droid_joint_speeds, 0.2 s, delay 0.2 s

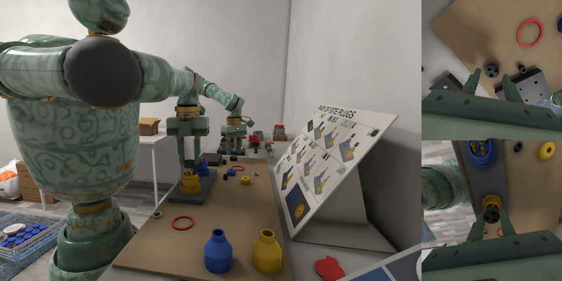R joints 97 26 -90 117 121 -110 33, 403 -65 119, 1 0 -100, 100 5 1, 32. L joints 102 53 -108 101 112 -87 29, 501 286 50, 1 0 -100, -71 -71 0, 48. Torso joints 270. Camera 572 -614 303, -19 96 -22, 98 19 -1

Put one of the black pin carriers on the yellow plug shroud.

[0.00, 0.00, 0.00, 0.00, 0.00, 0.00, 0.00, 1.00, 0.00, -0.02, 0.00, 0.00, 0.00, 0.00, 0.02, 0.56, 0.000]
